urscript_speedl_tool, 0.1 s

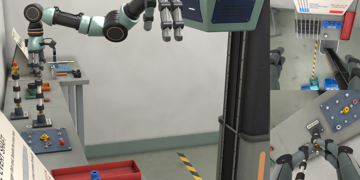R -383 366 1510, 1 100 0, -23 0 -97, 3, tips 0 -10 145, 12 10 147, -12 10 146. L 48 97 775, 0 100 0, -27 0 96, 126, tips 0 75 145, 12 -74 147, -12 -74 147. Base. Camera 1436, 0 28 96, 100 0 0

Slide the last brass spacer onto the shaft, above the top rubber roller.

speedl(in_tool([-0.001, 0.000, 0.028, 0.00, 0.00, 0.00]), a=5) # right
rq_move(255) # right
set_thumb([0.000, -0.018, 0.009]) # right
set_index([0.000, 0.000, 0.000]) # right
set_middle([0.000, 0.019, 0.006]) # right
speedl(in_tool([0.000, 0.000, 0.000, 0.00, 0.00, 0.00]), a=5) # left
rq_move(0) # left
set_thumb([0.000, 0.000, 0.000]) # left
set_index([0.000, 0.000, 0.000]) # left
set_middle([0.000, 0.000, 0.000]) # left
set_base([0.000, 0.000, 0.00])
